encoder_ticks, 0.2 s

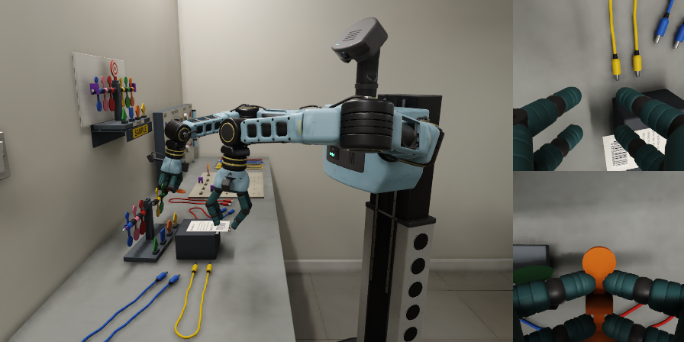R joints 94 48 -99 75 -96 78 -37, 603 -329 99, 18 -9 -98, -41 -91 1, 4, tips 19 -9 108, 19 11 109, -19 10 108, -19 -10 108. L joints 107 31 -105 96 -81 76 36, 506 81 141, 12 -7 -99, 88 -46 14, 27, tips 19 22 131, 19 -22 131, -19 -22 131, -19 22 131. Torso joints 691. Base. Camera 724 886 470, -34 -91 -24, -94 35 0
3121,2590,922,2901,960,2936,1622,4,19,-9,108,19,11,109,-19,10,108,-19,-10,108,3261,2399,856,3144,1123,2911,2458,27,19,22,131,19,-22,131,-19,-22,131,-19,22,131,691,0,0,2048

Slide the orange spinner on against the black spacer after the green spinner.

3115,2571,922,2887,957,2930,1628,0,19,-6,106,19,6,106,-19,5,105,-19,-5,104,3261,2399,856,3144,1123,2911,2459,27,19,22,131,19,-22,131,-19,-22,131,-19,22,131,691,0,0,2048
